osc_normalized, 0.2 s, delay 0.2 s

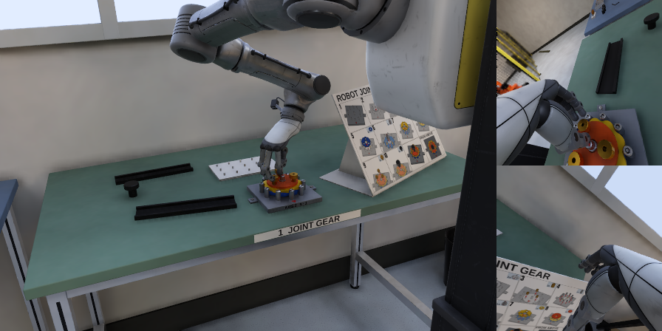R 560 -359 353, 0 0 -100, 100 0 0, 104, tips 9 -10 133, 25 112 135, 7 113 135, -11 113 131. L 490 148 78, 0 0 -100, 51 -86 0, 29, tips 15 -28 134, 26 -73 135, 7 -74 135, -11 -44 70. Base. Camera -458 552 514, 88 -30 -37, -35 -94 -5

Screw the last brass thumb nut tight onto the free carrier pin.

[0.003, 0.003, 0.000, 0.000, 0.000, 0.000, -1.00, 0.000, 0.000, 0.000, 0.000, 0.000, 0.000, 0.000, 0.000, 0.000, 0.000, 0.000, 0.000, 0.003, 0.002, -0.002, 0.008, -0.001, 0.597, 0.48, 0.001, -0.006, 0.000, 0.000, 0.000, 0.000, 0.000, 0.000, 0.000, 0.000, 0.000, 0.000, 0.000, 0.000, 0.000]
